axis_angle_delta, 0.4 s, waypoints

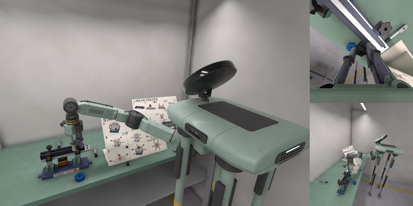R 487 589 1025, 0 0 -100, 69 -72 0, 27. Base. Camera -422 581 1580, 83 -44 -33, -46 -89 3

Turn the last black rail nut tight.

position: 0.1 0.0 0.0; rotation: -0.10 -0.12 -0.99 0.3; gripper: 0.0
base: 0.0 0.0 0.0
